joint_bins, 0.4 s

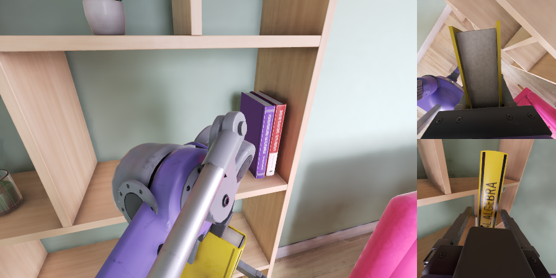R joints 22 -35 108 109 71 73, 337 -88 894, 70 70 14, -71 70 0, 70. L joints -47 3 56 -23 81 -85, 357 -68 939, 15 15 -98, 71 -71 0, 32. Torso joints 21. Head -15 27. Camera 97 -24 1320, 86 -23 -46, -26 -97 0

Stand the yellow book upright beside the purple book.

126 129 129 128 126 127 223 127 128 129 128 129 129 0 128 128 128
